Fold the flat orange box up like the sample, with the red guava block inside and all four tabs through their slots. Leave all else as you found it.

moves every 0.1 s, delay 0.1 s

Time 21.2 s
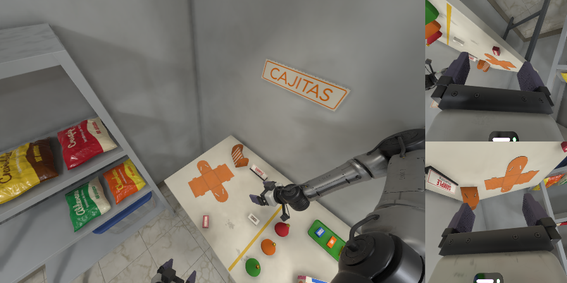C549 R552680323453577543425490435094e630586311 L469691253541576550410526535094e477668153

hold
R500500500496506503500 L500500500503505504500
R500500500490516509500 L500500500507514509500
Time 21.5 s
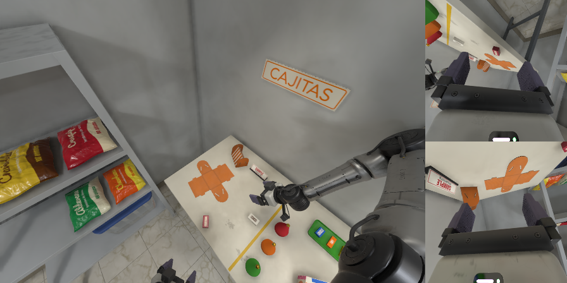C549 R552680323453577543423488438094e630586311 L470691253541576551410524537094e476668153

R500500500484526515500 L500500500512523515500
R499500500479534519500 L499500500516530520500
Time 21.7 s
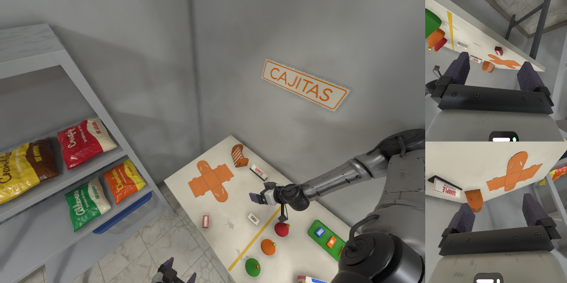C549 R552680323453577543415473454094e630586311 L469691253541576550416511552094e471668152

R500500500476538521500 L500500500518533522500
R500500500476539522500 L499500500519534523500
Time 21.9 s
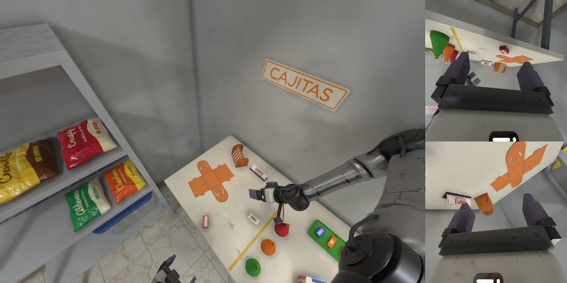C549 R552680323453577543412455484094e630586311 L469691253541576550430490571094e463667150

R500500500476539522500 L500500500518534522500
R500500499475539522500 L500499500518534522500
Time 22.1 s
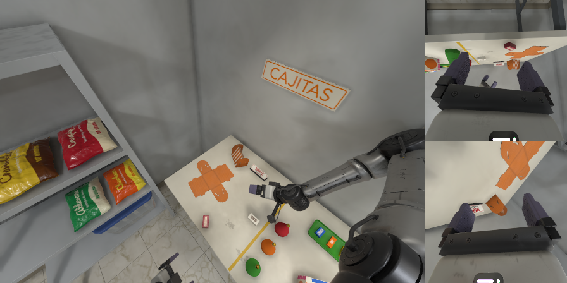C549 R552680323453577544421441517094e630586311 L470691253541576550453470583094e455666149

R500500500477536521500 L499499500517531521500
R500500500481531517500 L500500500515527518494
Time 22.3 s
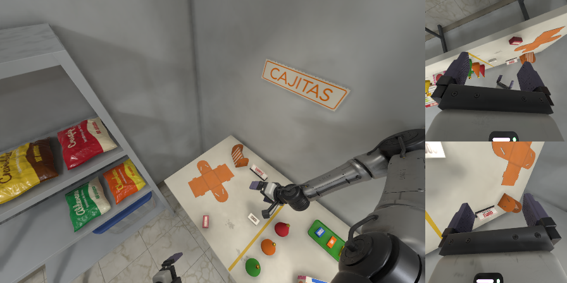C549 R552680323452577543439436547094e630586311 L469691253541576551479454586094e448664148

R493500499485523512500 L500499501510520514500
R481500497489515507500 L498496502505512511491
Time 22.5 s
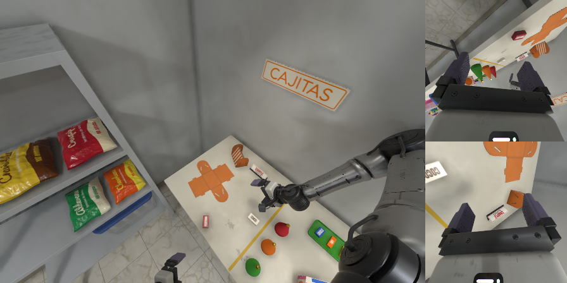C549 R551680323453577543455437564094e630587311 L469691253540576550498446584090e443663149

R469500496491510504500 L495492504502507510500
R461501495491510503500 L494491505501507512494
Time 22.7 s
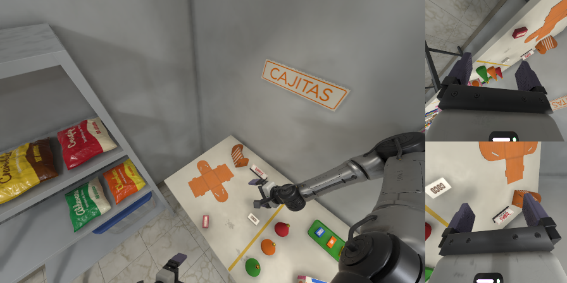C549 R545680322454578541463440571094e629592311 L469689254538578550507444583085e441663150

R458501494490511503500 L494490506501508513500
R457500493490512503500 L494490507501509514500
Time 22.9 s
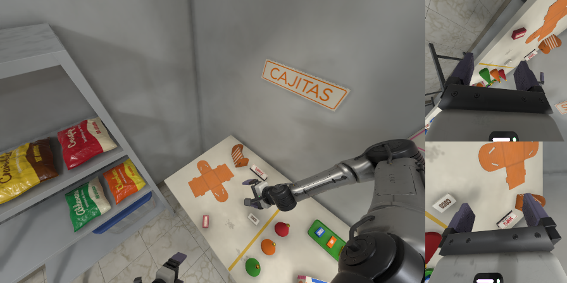C549 R536680321455580539470445578094e626600311 L467687255533581548517445582079e439662153

R462500494491511502500 L495491506500508512500
R470500495493508502500 L496493504500506509500
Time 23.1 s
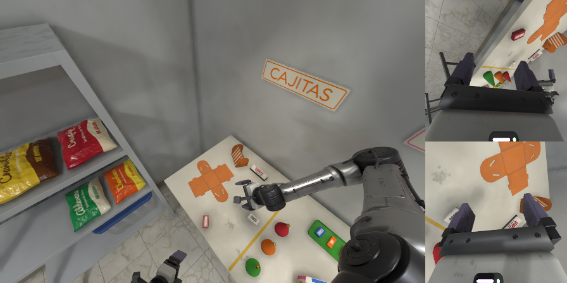C549 R528680320457582538478450584094e622609312 L466686256528584547527446580079e437662156

R482500498496505501500 L498495502500504506500
R493500499
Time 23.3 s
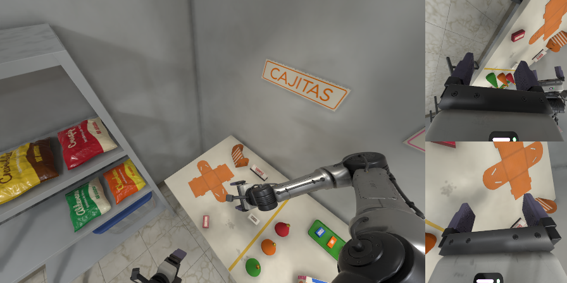C549 R523680319457583536482453586094e619613312 L466684257525585546532448579079e436662158

hold
hold
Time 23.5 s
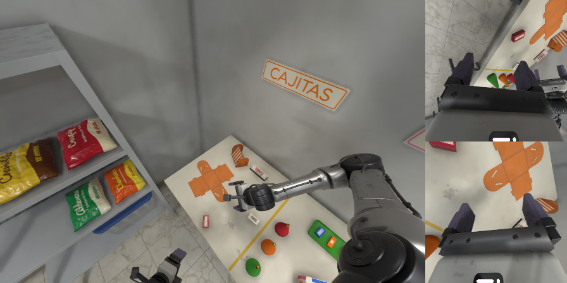C549 R523680319458583537482453586094e619614312 L466684257525585546533448579079e436662158

R500500500 B500500499
B501500491
B503500478
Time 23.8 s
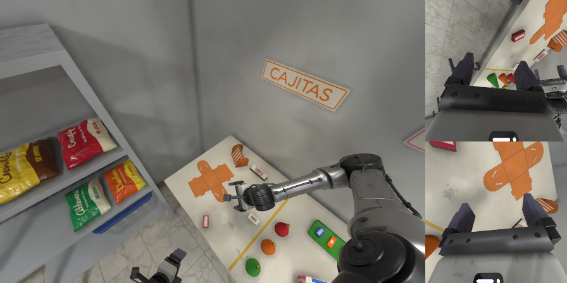C549 R523680319458583537482453586094e619614311 L466684257525585546533448579079e435662159

L500500501 B505500462
B507500448
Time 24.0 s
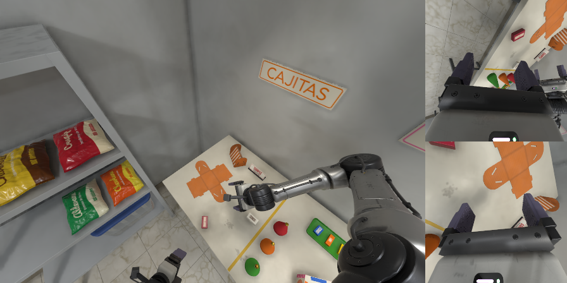C549 R526680319459583538484453587094e623614309 L467684259526585545535448578079e433662162

B509501437
B510501430
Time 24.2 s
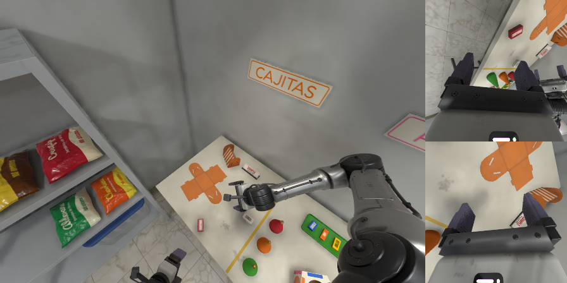C550 R531676316459583538485453587094e629609303 L472680255526585545535448578079e437658160

B510501426
B509502425
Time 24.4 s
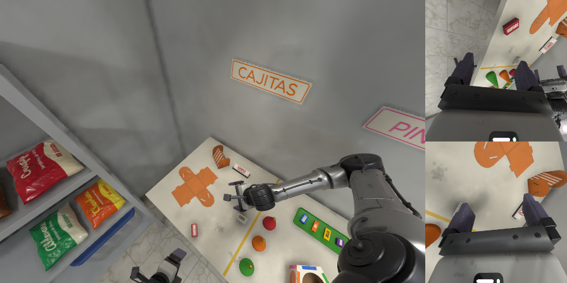C550 R532679314459583538485453587094e630612301 L472683253526585545535448578079e438660158

B508503429
B508502435
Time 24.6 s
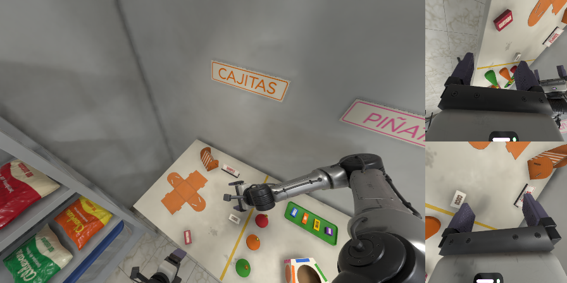C549 R530675318459583538486453587094e628609304 L470679258527585545536448577079e435657163

B507502444
B505503456
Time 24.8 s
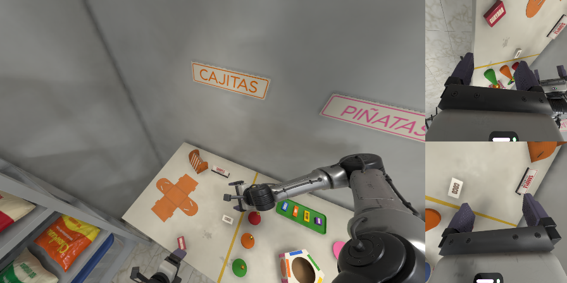C549 R527677317459583538485453587094e624610305 L468681257526585545535448578079e434659161

B503502471
B501500486
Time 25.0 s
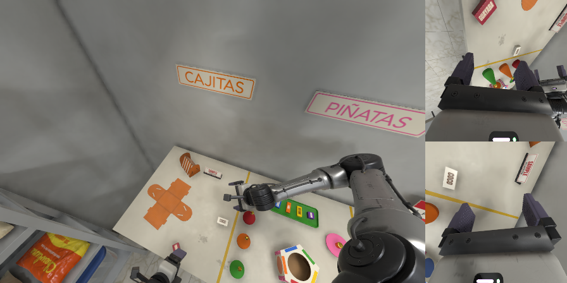C550 R528677316458583537483453587094e624610307 L469681255526585545534448578079e437659157

hold
hold
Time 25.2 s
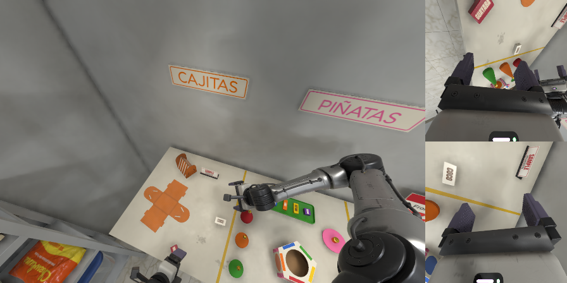C550 R526677317457583536481453586094e622610310 L469681254525585546532448579079e439659155

hold
hold
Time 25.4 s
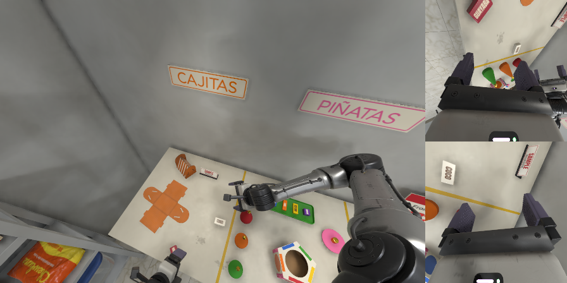C550 R525677316457583536481453586094e621610310 L468681253525585546532448579079e439659154

hold
hold
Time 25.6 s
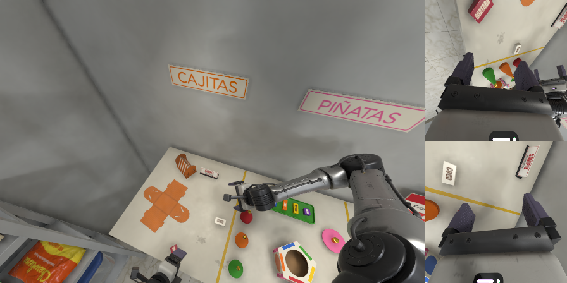C550 R525677316457583536481453586094e621610310 L468681254525585546532448579079e439659154

hold
R486502498498503501492 L497502502500503504465
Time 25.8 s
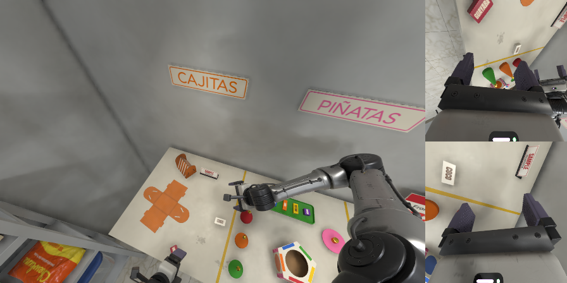C550 R525677316457583536481453586094e621610310 L468681254525585546532448579079e439659154

R470505496495506502500 L495505505500506508500
R456508494493509503500 L492508507500508511500
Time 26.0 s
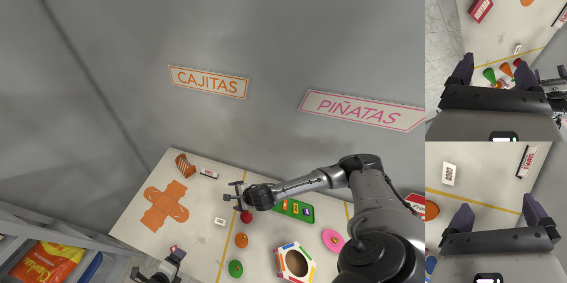C550 R522677316458583536484454588094e617616310 L468682254523586545536449578079e438658156

R452510493492511503500 L491510508500509513500
R451512493492512503500 L492511508500510514500
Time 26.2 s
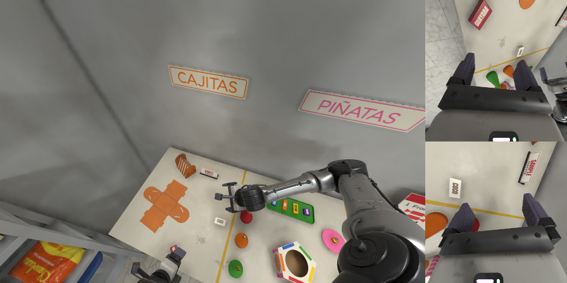C550 R512679315458584534491459591086e608626309 L466683256518588544545453576067e437658159

R450512493492512503500 L493512507499510514500
R450514493491512504500 L492513506499510514500
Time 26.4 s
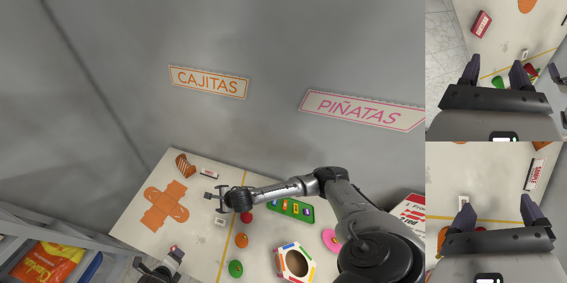C550 R502682313459585533500464593086e599634308 L464686258512589543555458572049e435658161

R451516493491513504500 L492514506499510514500
R453518493491514503500 L493515506498510513500
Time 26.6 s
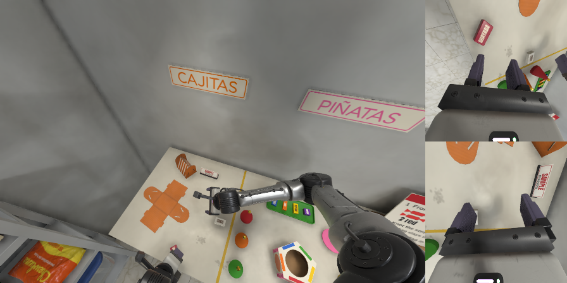C550 R491685312460586530510471595086e589641305 L463689259506591542564465568044e434657163

R454519493490514503500 L494515506497511513500
R456521494490514503500e455520485 L494516506497511513500
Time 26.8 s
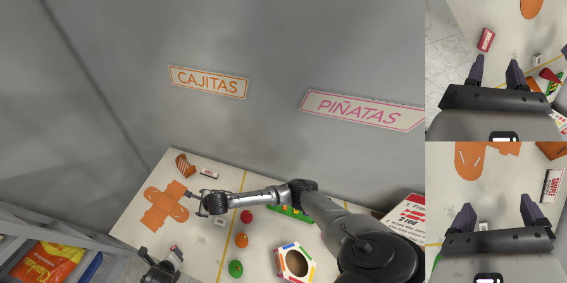C550 R481689310461588528520478595086e578647301 L461692260500592540572472564044e433657166

R458522494491515503500e457517484 L494517506497510513500
R461524494491515503500 L495519505497510513500
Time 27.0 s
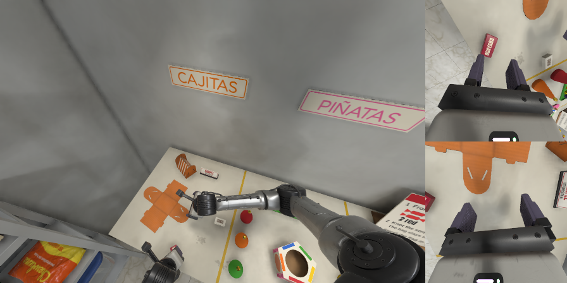C550 R472694309462589526530485594086e569651298 L460695261494592538579481558044e432657169

R464525494491515503500 L495519503497510512500
R472522495492512503500 L496517502497509510500
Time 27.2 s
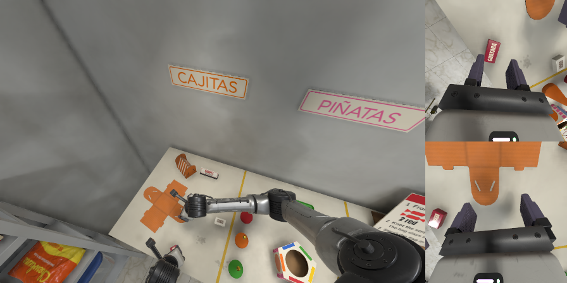C550 R464699308463590524541492591086e561653294 L459699262488592536585490552044e432656171

R480517496494509502500 L497513502497507508500
R490510499497505501500 L499507502
